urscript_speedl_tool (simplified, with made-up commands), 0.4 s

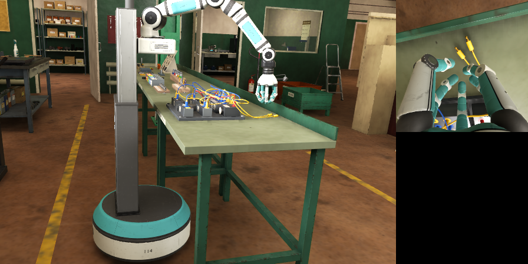R 397 310 1847, 6 100 5, -76 8 -64, 41, tips 0 -37 147, 16 -5 147, 14 20 147, -14 19 147, -15 -5 147. Base. Camera 1259, 1 26 96, 100 -4 0

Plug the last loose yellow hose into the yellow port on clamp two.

speedl(in_tool([0.018, -0.014, 0.114, 0.00, -0.01, -0.06]), a=5)
rq_move(190)
set_thumb([0.000, 0.000, 0.000])
set_index([0.000, 0.000, 0.000])
set_middle([0.000, 0.000, 0.000])
set_ring([0.000, 0.000, 0.000])
set_little([0.000, 0.000, 0.000])
set_base([0.000, 0.000, 0.000])
